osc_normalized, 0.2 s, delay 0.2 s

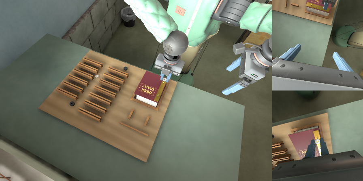R 645 134 946, 0 0 -100, -18 98 0, 17. L 605 357 1074, 5 -24 -97, -98 -19 0, 110. Base. Camera 1087 260 1530, -45 -29 -85, -57 82 2

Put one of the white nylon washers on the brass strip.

[-0.002, -0.002, -0.007, 0.000, 0.000, 0.000, 1.00, 0.000, 0.000, 0.000, 0.000, 0.000, 0.000, -1.00, 0.000, 0.000, 0.000]
